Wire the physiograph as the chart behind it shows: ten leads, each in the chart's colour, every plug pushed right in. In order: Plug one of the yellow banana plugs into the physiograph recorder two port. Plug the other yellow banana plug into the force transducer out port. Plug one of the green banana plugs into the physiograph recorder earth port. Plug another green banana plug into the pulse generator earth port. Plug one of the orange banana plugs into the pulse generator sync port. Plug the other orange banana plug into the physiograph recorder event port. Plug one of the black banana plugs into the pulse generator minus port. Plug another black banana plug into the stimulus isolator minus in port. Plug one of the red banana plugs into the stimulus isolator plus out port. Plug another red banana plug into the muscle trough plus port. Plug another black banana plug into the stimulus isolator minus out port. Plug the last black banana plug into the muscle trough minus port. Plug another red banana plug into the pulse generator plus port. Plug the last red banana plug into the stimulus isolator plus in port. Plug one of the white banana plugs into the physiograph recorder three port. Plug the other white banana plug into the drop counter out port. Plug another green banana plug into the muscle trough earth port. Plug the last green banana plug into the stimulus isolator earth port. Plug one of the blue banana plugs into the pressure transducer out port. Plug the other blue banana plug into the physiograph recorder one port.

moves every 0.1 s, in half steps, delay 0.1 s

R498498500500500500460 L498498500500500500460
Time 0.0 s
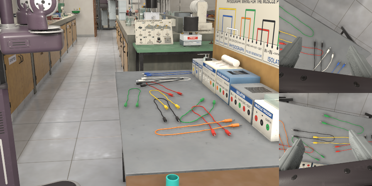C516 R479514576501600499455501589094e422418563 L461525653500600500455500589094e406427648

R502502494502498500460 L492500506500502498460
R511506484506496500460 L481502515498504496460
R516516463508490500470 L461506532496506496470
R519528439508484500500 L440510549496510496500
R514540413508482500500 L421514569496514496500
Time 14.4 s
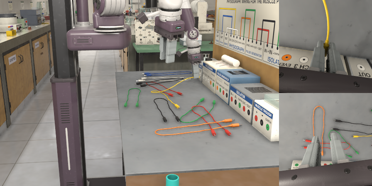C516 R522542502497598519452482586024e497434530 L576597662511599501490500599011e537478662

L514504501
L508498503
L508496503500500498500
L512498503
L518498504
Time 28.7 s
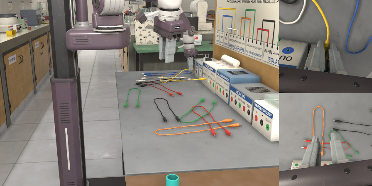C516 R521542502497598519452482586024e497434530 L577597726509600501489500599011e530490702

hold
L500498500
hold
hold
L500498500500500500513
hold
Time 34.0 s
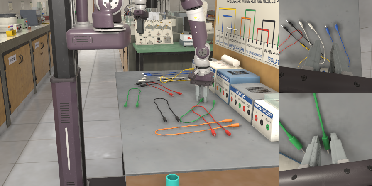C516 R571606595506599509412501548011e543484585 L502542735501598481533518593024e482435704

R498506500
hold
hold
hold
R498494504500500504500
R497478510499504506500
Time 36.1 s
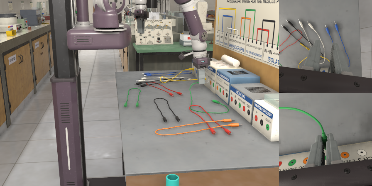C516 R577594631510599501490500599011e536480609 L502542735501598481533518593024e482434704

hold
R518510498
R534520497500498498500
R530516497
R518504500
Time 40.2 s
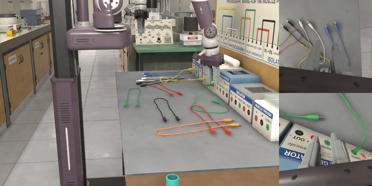C516 R584584594514598512424503565024e541468579 L502542735501598481533518593024e482435704

R492504431509432489500
R495502449505448486500
R494500473501470488500
R497500490
hold
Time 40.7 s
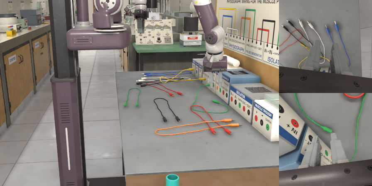C516 R582585580515596524404509525024e538470568 L502542735501598481533518593024e482435704

hold
R496498498498500502500
R484494497491500507500
R468488495483502511500
R442476493479502512500
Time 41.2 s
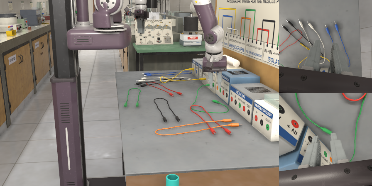C516 R580585580512597519403507524024e539467570 L502542735500598481533518593024e482435704

R419466491479502514500
R403460487478500516500
R399460485478500516500
R423470489485500509500
R450480494
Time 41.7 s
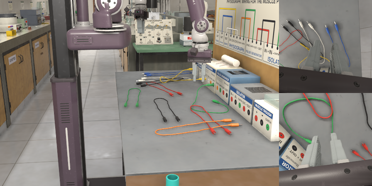C516 R559576578501600501403500525024e532453575 L502542735500598481533518593024e482435704

R474492496
hold
hold
R498498498
B499501500
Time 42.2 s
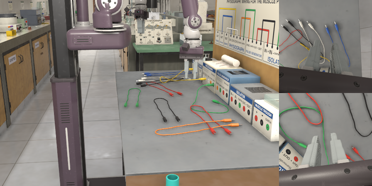C516 R554575578500600500403500525024e531452575 L502542735500598481533518593024e482435704

B494507501
B485516502
B478522502
B480520502
B489511502
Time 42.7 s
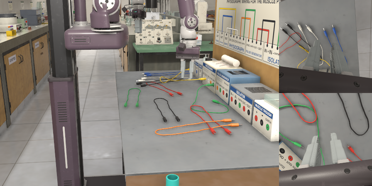C516 R546574585500600500403500524024e523451583 L492542743501598481533518593024e473434711

hold
hold
hold
hold
hold
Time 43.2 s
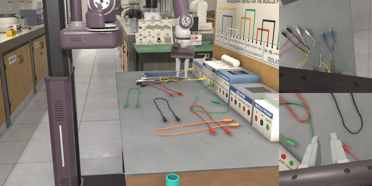C516 R547575585499600500403499524024e522452583 L493542742500598481533518593024e473435712

hold
hold
hold
R517504496502488500500
R539510496504472498500
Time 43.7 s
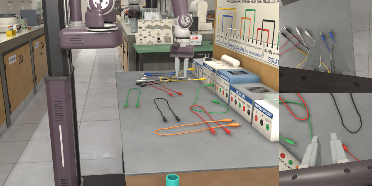C516 R547575586500600500402500521024e523452583 L492542743501598481533518593024e472435712

R575520493511450491500
R607530490518430480500
R628536488521420470500
R630536489522422464500
R601526490515440471500
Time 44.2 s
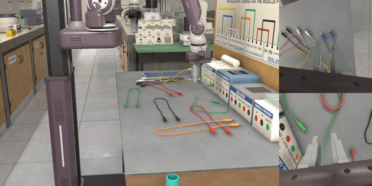C516 R571582584510598514406514469024e531468575 L492542743501598481533518593024e472435712

R567514492508460483500
R532506497503480490500 L496498500
R510500499
hold
hold
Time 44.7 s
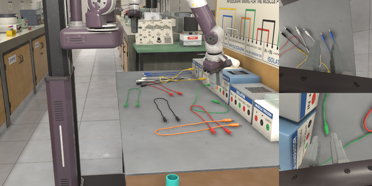C516 R583586583516596523419526448024e533474572 L492542743501598481533518593024e472435712

R502518502500500500496
R503538508
R505558513500502500500
R507564515
R505562515
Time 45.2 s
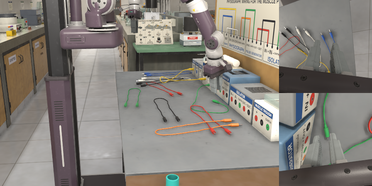C516 R585596585516596523418525448020e535485574 L492542743501598481533518593024e472435712

R505550511
R503534506
R502520504
R500508502
R500504500
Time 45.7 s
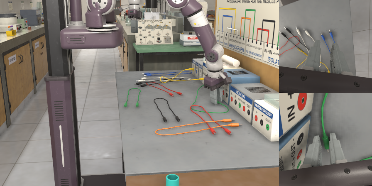C516 R586604587516596522418526448020e536493575 L492542743501598481533518593024e472434712

hold
hold
R498504500502500500480
hold
hold
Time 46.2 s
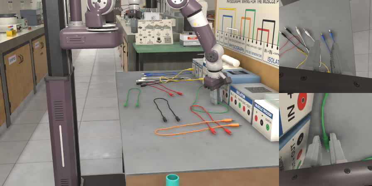C516 R586605587516596523418526449011e537493575 L492542743501598481533518593024e472435712

R500504500
hold
hold
R498498498498500502500
R496488496498500504500
R491472493497500506500
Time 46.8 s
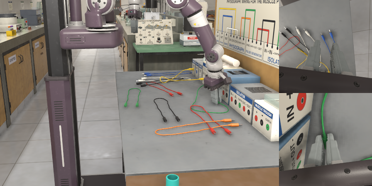C516 R586604587515596522418525448011e537492575 L492542743501598481533518593024e472435712

R483458490495502506500
R463460488495512506500
R447466491497526508500
R436478492496550516500
R432486495496570524500
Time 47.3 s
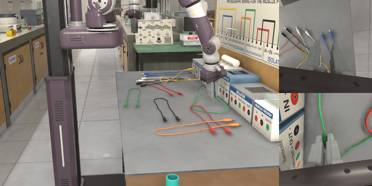C516 R578596585513598518410519460011e534479576 L492542743501598481533518593024e472435712

R430492499493580527500
R429490505491582525500
R436488516488584521500
R447482531486582515500
R469478545487582507500
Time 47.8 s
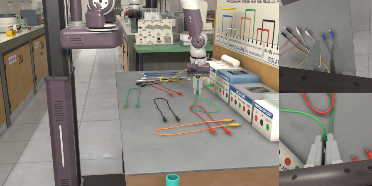C516 R561593588502600506405500530011e533470584 L492542743501598481533518593024e472435712

R491476555490582501500
R515482556495582493500
R531490549499582488500
R547502537503584486500
R556512524508580485500
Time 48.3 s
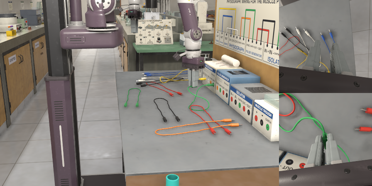C516 R564589601506600497450506587011e531469596 L492542743501598481533518593024e472435712

R561518514509562489500
R559518510509538495500
R552518507508520499500
R540514504506506499500
R528508501504500498500
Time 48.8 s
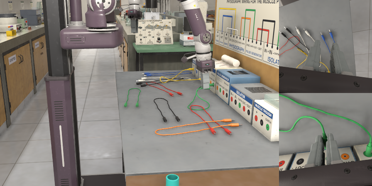C516 R579594605511599500489501599011e535479595 L492542743501598481533518593024e472434712

R516504498
hold
hold
R498498500
hold
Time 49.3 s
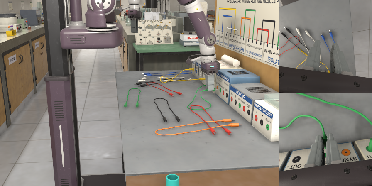C516 R582595605512599501489500599011e536481595 L492542743501598481533518593024e472435712

hold
hold
R504504496500500498500
R510510497500502496500
R512508497
R508502499
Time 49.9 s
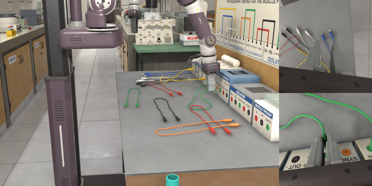C516 R584597605513599501490500599011e537483595 L492542743501598481533518593024e472435712

R508498499
R508498499
R514498499
R522498500502500498500
R530498501
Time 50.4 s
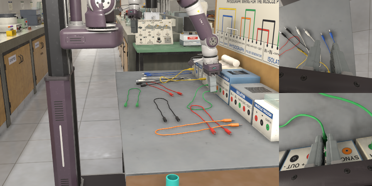C516 R585597605511599501489500599011e537485594 L492542743501598481533518593024e472435712

R536496502501500492500
R542494504
R544494504
R540494504
hold
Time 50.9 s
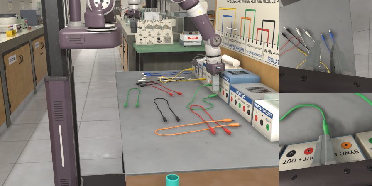C516 R591596606513599501489500599000e538487595 L492542743501598481533518593024e472435712

R498498498500500500500
hold
hold
hold
hold
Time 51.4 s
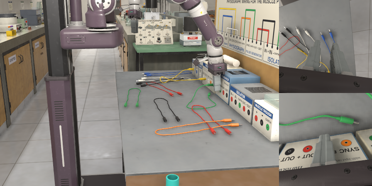C516 R591596606512599501489500599000e538487595 L492542743501598481533518593024e472435712

R498494498498500498524
R498488498494500495500
R498480500492500495500
R496474500492498497500
R490472503492488497500
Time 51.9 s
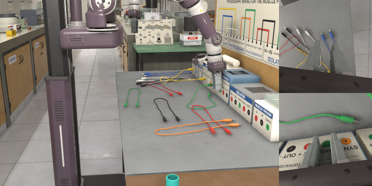C516 R590594606515599497489504599024e537484596 L492542743501598481533518593024e472435712

R483472508492476497500
R477476514492454495500
R472482517494434495500
R470484519494426495500
R470486519495424493500
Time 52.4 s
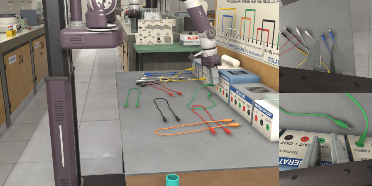C516 R585588609520598498453512587024e533475599 L492542743501598481533518593024e472435712

R472488519496424496500
R474490516496428500500
R481492510498442498500
R487494507503462494500
R494498503502482496500
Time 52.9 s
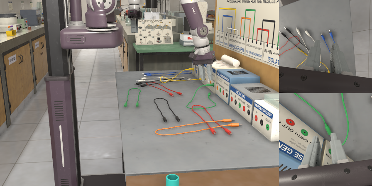C516 R580585614522597508412517544024e532470599 L492542743501598481533518593024e472435712

R496498500
hold
hold
R504518500500494500495
R510538505500488500500
